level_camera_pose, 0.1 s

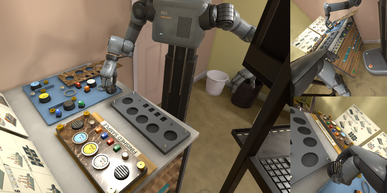R -171 562 834, -1 100 1, -38 0 -93, 42, tips 16 17 124, 26 75 124, 6 76 124, -13 42 57. L 496 531 800, 0 100 0, 100 0 8, 96, tips 17 13 122, 29 -106 123, 6 -107 125, -18 -107 121. Base. Camera 1533, 1 60 80, 100 -1 0
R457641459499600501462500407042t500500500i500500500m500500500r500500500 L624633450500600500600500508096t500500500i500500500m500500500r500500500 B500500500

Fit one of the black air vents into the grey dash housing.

R466640456500600500487500401027t502519497i499491498m500491498r500499501
